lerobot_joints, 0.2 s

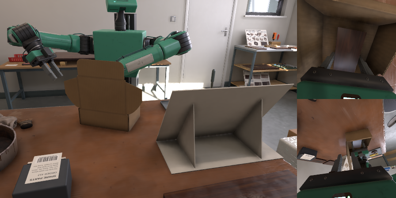R joints 104 41 -94 84 -56 67 -41, 684 -135 997, 10 60 -79, -99 16 0, 29. L joints 103 22 -114 88 104 -71 -37, 633 80 800, 0 -1 -100, -99 15 0, 74. Torso joints 485. Base. Camera 1516 339 1246, -93 -9 -37, -11 99 2
{"right_j1.pos": 104.4, "right_j2.pos": 40.9, "right_j3.pos": -94.3, "right_j4.pos": 83.9, "right_j5.pos": -56.1, "right_j6.pos": 66.7, "right_j7.pos": -41.5, "right_grip.pos": 27, "left_j1.pos": 103.3, "left_j2.pos": 21.7, "left_j3.pos": -114.4, "left_j4.pos": 87.8, "left_j5.pos": 103.5, "left_j6.pos": -70.9, "left_j7.pos": -37.5, "left_grip.pos": 68, "t1.pos": 485.1, "forward.pos": 0.0, "left.pos": 0.0, "turn_left.pos": 0.0}

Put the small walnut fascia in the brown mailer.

{"right_j1.pos": 104.4, "right_j2.pos": 40.8, "right_j3.pos": -94.3, "right_j4.pos": 83.8, "right_j5.pos": -56.1, "right_j6.pos": 66.7, "right_j7.pos": -41.5, "right_grip.pos": 27, "left_j1.pos": 103.1, "left_j2.pos": 21.7, "left_j3.pos": -114.5, "left_j4.pos": 87.8, "left_j5.pos": 103.4, "left_j6.pos": -70.8, "left_j7.pos": -37.5, "left_grip.pos": 52, "t1.pos": 484.8, "forward.pos": 0.0, "left.pos": 0.0, "turn_left.pos": 0.0}
